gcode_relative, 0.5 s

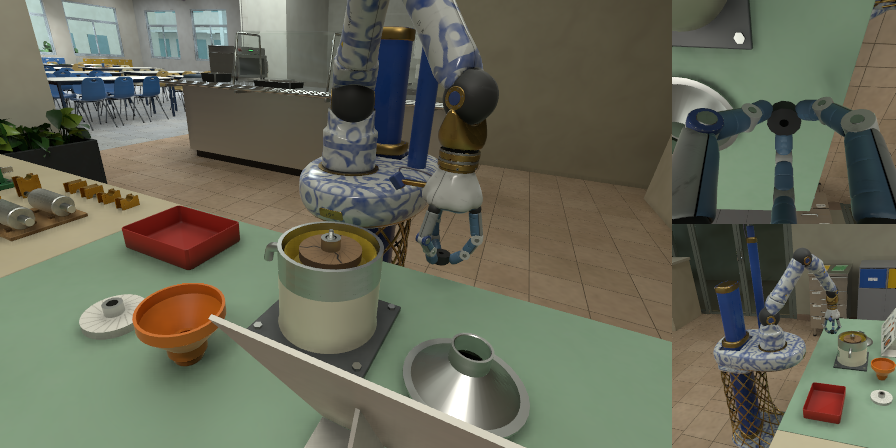R 336 306 109, 0 0 -100, -89 46 0, 25, tips 0 -20 145, 18 11 145, -18 10 146. Base. Camera 893 372 400, -82 -39 -42, -45 89 4

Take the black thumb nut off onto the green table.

G91 G1 X-8.2 Y8.0 Z-78.3 A-0.2 B0.1 C-18.6 S10.4
M100 (thumb) 0.0 -1.3 0.2
